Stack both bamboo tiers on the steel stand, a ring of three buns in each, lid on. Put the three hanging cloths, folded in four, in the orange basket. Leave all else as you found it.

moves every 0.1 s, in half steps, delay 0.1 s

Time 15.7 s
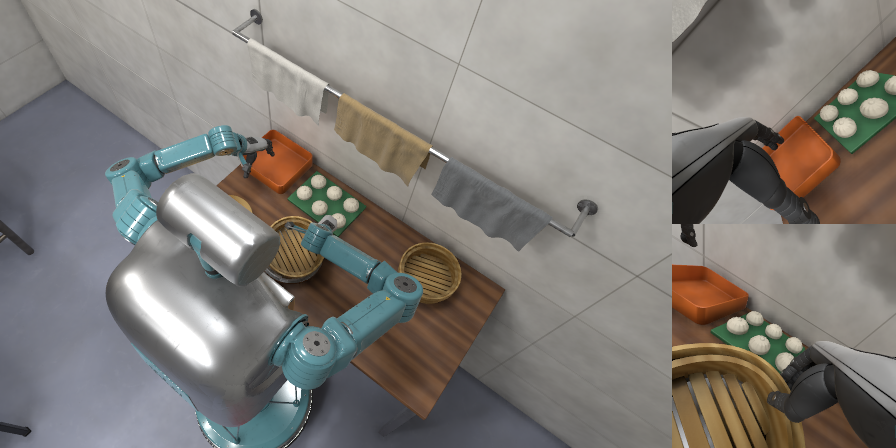C560 R509825423479597511560504580007t520537623i520561625m505557623e557764349 L459804477500600500438500421096t515512623i521394624m504394625e375772435

hold
hold
R500502500498498498500
R498502502496498496500t494529485m500492496
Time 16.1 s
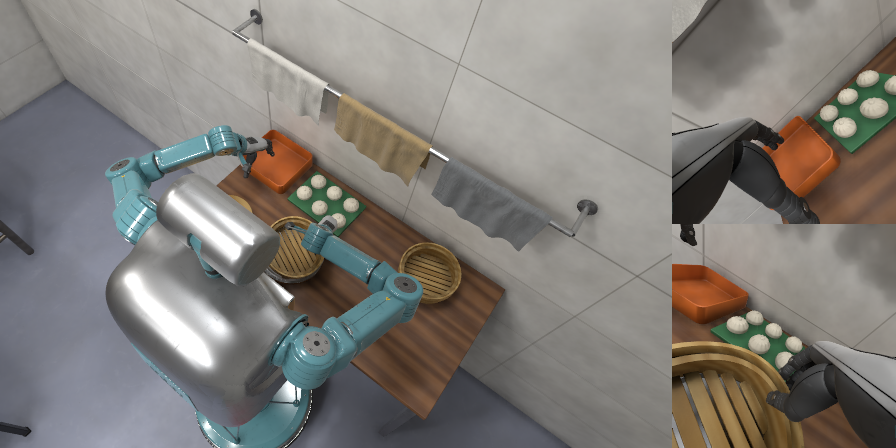C560 R509825423479597510560505580007t521537623i524561625m505556622e557764349 L459804477500600500438500421096t515512623i521394624m504394625e375772435

R496504504494498494500
R496504504494498494500
R496506504492500493500t493529485
R494506504492500493500
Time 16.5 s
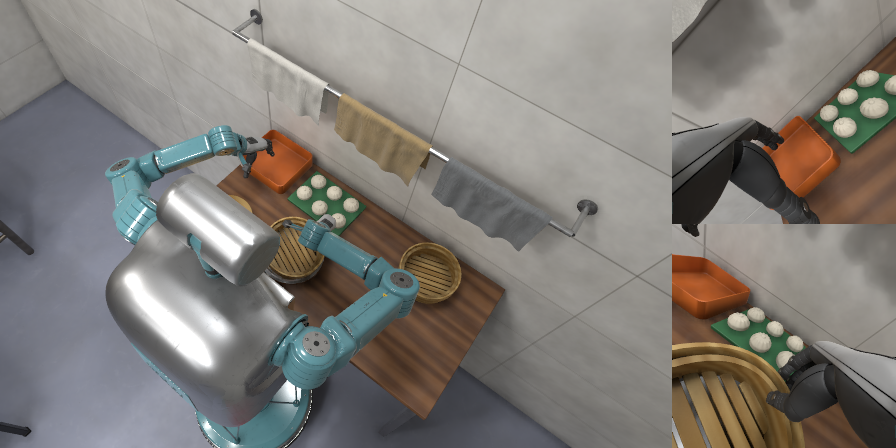C560 R508826424485599504561506579007t521537623i524561625m505556622e555764353 L459804477500600500438500421096t515512623i521394624m504394625e375772435

R494506504492498494500
R494506504492498494500
R496506504492498493500t492529486
R494506504492498493500
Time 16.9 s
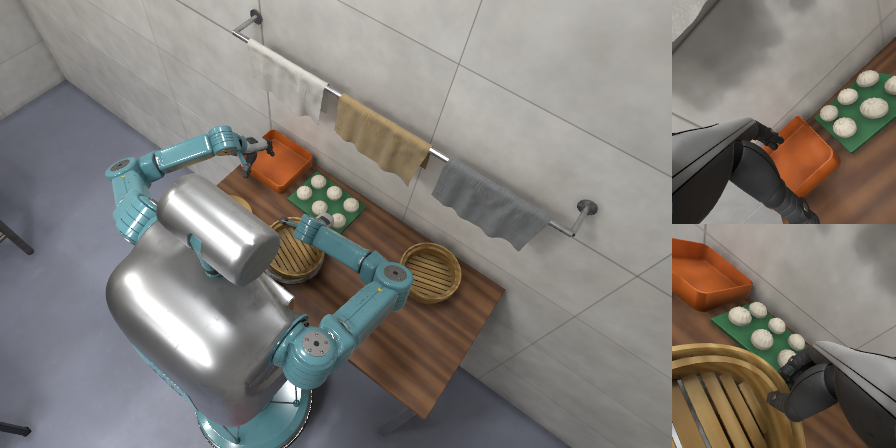C560 R507827425489599499561508579007t521537623i524561625m505556623e551763357 L459804477500600500438500421096t515512623i521394624m504394625e375772435

R494506504492498493500
R494506504492498494500
R494506504494500494500
R496506504494500494500
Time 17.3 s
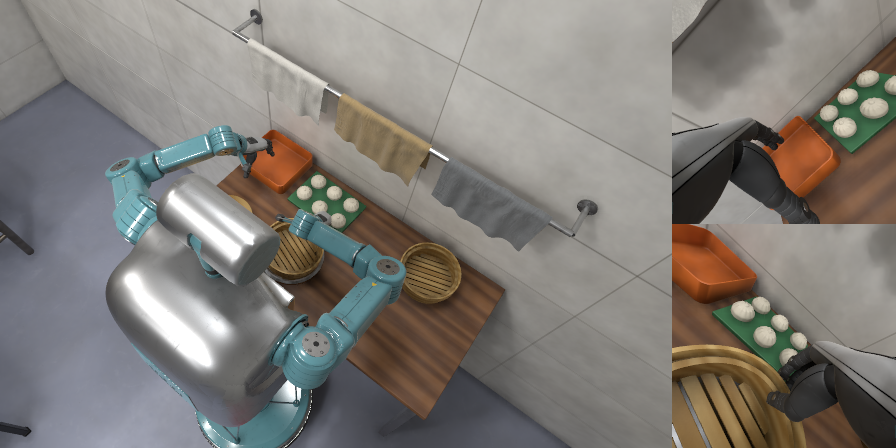C560 R507829426494600494562509578007t520537623i524561625m505556623e547762360 L459804477500600500438500421096t515512623i521394624m504394625e375772435

R496504504494498496500t491529485
R496502502496498498500
hold
R500502500
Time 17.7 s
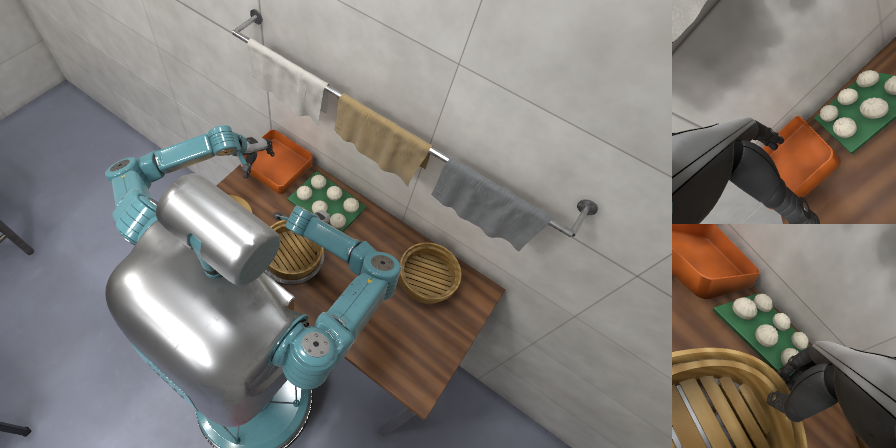C560 R506829427496599491562510578007t520536623i524560625m505557622e545762362 L459804477500600500438500421096t515512623i521394624m504394625e375772435

hold
hold
R500502498500498500500t497522491i496484494m500494497
Rt497508497i498495498m500498499
